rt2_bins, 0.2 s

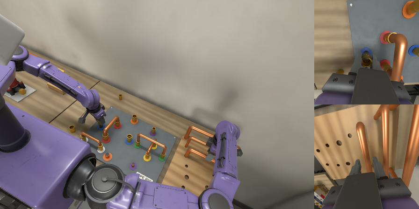R 477 -545 980, 0 0 -100, 100 -3 0, 38. L 421 62 930, 17 -4 -99, -26 -97 0, 28. Base. Camera -39 -369 1741, 66 18 -73, 40 -91 14

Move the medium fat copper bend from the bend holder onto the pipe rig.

0 128 128 116 128 128 128 151 128 128 120 128 128 128 254 128 128 128
